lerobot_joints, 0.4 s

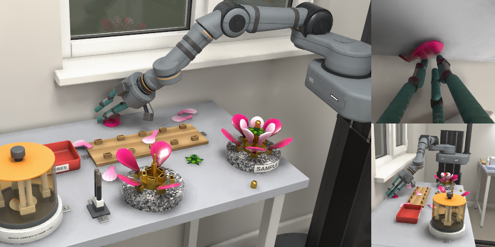R joints 65 -71 79 58 -91 37 75, 771 -229 26, 58 -46 -67, 28 89 -37, 24. Torso joints 821. Base. Camera 950 1155 746, -28 -84 -47, -96 28 7
{"j1.pos": 65.1, "j2.pos": -71.1, "j3.pos": 78.9, "j4.pos": 57.8, "j5.pos": -91.4, "j6.pos": 36.5, "j7.pos": 74.5, "grip.pos": 19, "t1.pos": 821.4, "forward.pos": 0.0, "left.pos": 0.0, "turn_left.pos": 0.0}

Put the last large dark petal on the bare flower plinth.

{"j1.pos": 67.6, "j2.pos": -73.7, "j3.pos": 79.6, "j4.pos": 57.6, "j5.pos": -92.8, "j6.pos": 36.3, "j7.pos": 76.2, "grip.pos": 19, "t1.pos": 821.4, "forward.pos": 0.0, "left.pos": 0.0, "turn_left.pos": 0.0}
